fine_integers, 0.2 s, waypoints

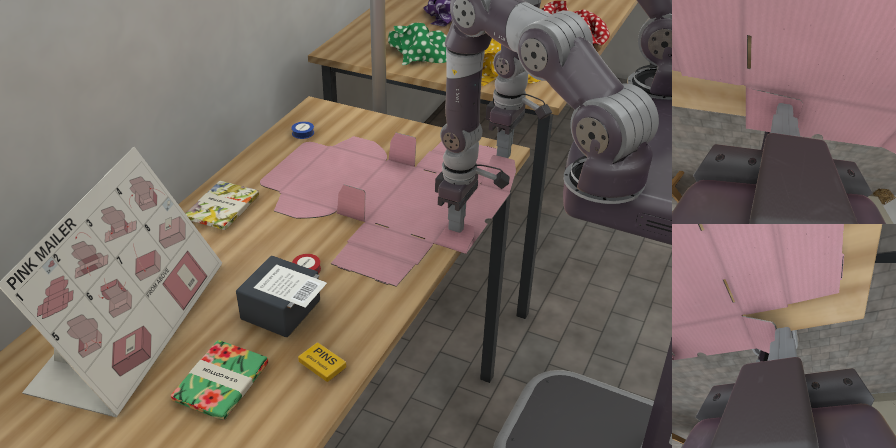R 369 -188 59, 0 3 -100, 0 -100 -3, 0. L 368 73 23, 1 0 -100, 0 -100 0, 0. Base. Camera -181 1364 1076, 44 -67 -60, -85 -52 -5
36925,-18788,5891,-31113,-13,-48,0,36765,7263,2254,31415,68,105,0,0,0,0

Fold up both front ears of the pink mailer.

36980,-17182,7017,-30302,-9,46,0,36864,7101,1614,31411,97,21,0,-9,24,1
